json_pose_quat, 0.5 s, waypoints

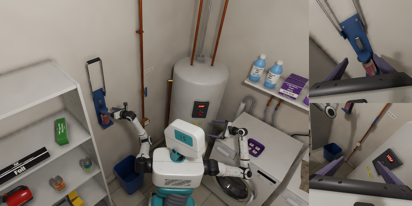R 453 -326 1054, 53 72 -45, 83 -36 42, 128. L 483 545 1196, 52 81 -28, 76 -58 -29, 100. Camera -705 155 2290, 76 1 -64, 3 -100 2
{"right": {"position": [0.453, -0.326, 1.054], "rotation": [0.116, -0.645, -0.554, -0.513], "gripper": 0.128}, "left": {"position": [0.483, 0.545, 1.196], "rotation": [0.366, -0.751, -0.272, -0.478], "gripper": 0.100}}

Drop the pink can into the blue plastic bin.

{"left": {"position": [0.497, 0.560, 1.091], "rotation": [0.200, -0.798, -0.370, -0.431]}}
